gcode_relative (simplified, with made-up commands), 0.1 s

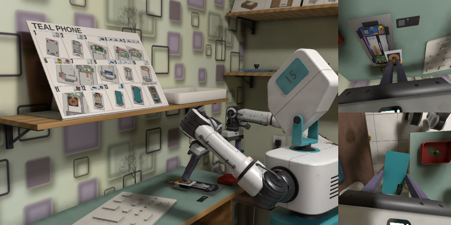R 611 -271 55, 0 0 -100, -3 100 0, 78. L 555 104 67, 43 15 -89, -34 94 0, 12. Base. Camera -555 1161 541, 75 -65 -13, -65 -76 1

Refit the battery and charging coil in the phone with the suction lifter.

T1 G91 G1 X0.0 Y0.0 Z0.0 A0.0 B0.0 C0.0 S68.7
T2 G91 G1 X-8.4 Y-16.1 Z-1.1 A0.1 B-0.1 C-0.2 S0.0
